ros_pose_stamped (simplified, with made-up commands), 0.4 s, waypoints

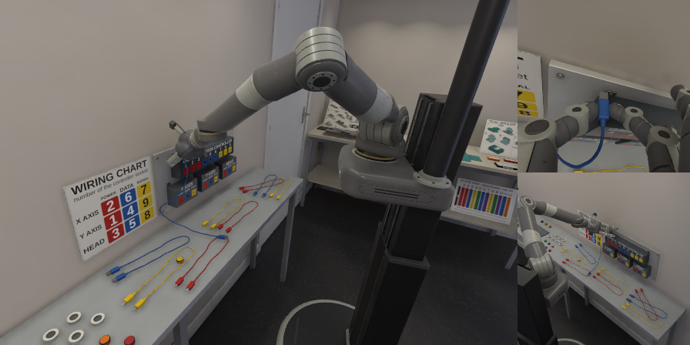R 763 22 1132, 70 -41 -58, -24 -90 36, 10, tips 0 -18 175, 30 95 177, 0 15 178, -30 95 176. Base. Camera 250 907 1523, 19 -89 -41, -97 -23 6
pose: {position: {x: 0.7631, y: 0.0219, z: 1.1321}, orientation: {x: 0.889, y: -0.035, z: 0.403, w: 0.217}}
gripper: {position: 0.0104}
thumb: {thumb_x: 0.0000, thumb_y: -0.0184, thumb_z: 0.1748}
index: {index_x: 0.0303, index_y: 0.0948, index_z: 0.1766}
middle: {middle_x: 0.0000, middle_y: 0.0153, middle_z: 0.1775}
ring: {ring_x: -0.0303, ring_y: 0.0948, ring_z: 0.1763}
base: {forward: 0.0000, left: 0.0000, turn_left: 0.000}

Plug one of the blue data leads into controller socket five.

pose: {position: {x: 0.7631, y: 0.0210, z: 1.1277}, orientation: {x: 0.825, y: -0.002, z: 0.518, w: 0.225}}
gripper: {position: 0.0000}
thumb: {thumb_x: 0.0000, thumb_y: -0.0141, thumb_z: 0.1734}
index: {index_x: 0.0303, index_y: 0.0947, index_z: 0.1767}
middle: {middle_x: 0.0000, middle_y: 0.0074, middle_z: 0.1748}
ring: {ring_x: -0.0303, ring_y: 0.0949, ring_z: 0.1762}
base: {forward: -0.0001, left: 0.0000, turn_left: 0.000}
